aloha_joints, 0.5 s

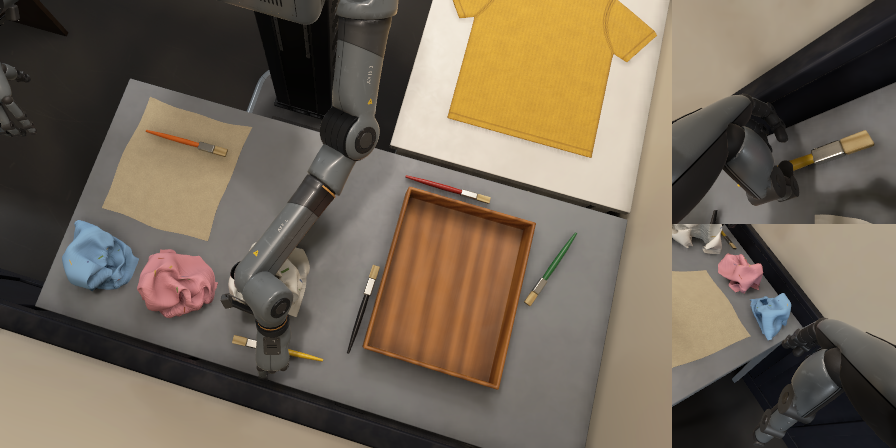R joints -19 39 28 132 64 -85 -17, 407 -409 201, 0 0 -100, 91 42 0, 96, tips 17 -13 122, 29 106 123, 6 107 125, -18 107 121. L joints 40 16 -26 52 5 -55 47, 739 227 38, 0 0 -100, -96 -30 0, 13, tips 17 -26 107, 26 -66 109, 6 -44 74, -13 -40 66. Torso joints 720. Base. Camera 647 347 1165, -19 -6 -98, -30 95 0
[0.705, 0.273, -0.451, 0.903, 0.085, -0.968, 0.819, 0.13, 0.017, -0.026, 0.107, 0.026, -0.066, 0.109, 0.006, -0.044, 0.074, -0.013, -0.040, 0.066, -0.327, 0.674, 0.486, 2.307, 1.113, -1.486, -0.300, 1.00, 0.017, -0.013, 0.122, 0.029, 0.106, 0.123, 0.006, 0.107, 0.125, -0.018, 0.107, 0.121, 0.720, 0.000, 0.000, 0.000]

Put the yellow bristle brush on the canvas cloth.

[0.710, 0.265, -0.458, 0.870, 0.078, -0.940, 0.828, 0.13, 0.017, -0.025, 0.107, 0.026, -0.066, 0.109, 0.006, -0.044, 0.075, -0.013, -0.040, 0.066, -0.327, 0.674, 0.485, 2.307, 1.113, -1.486, -0.300, 1.00, 0.017, -0.013, 0.122, 0.029, 0.106, 0.124, 0.006, 0.107, 0.125, -0.018, 0.107, 0.121, 0.720, 0.000, 0.000, 0.000]
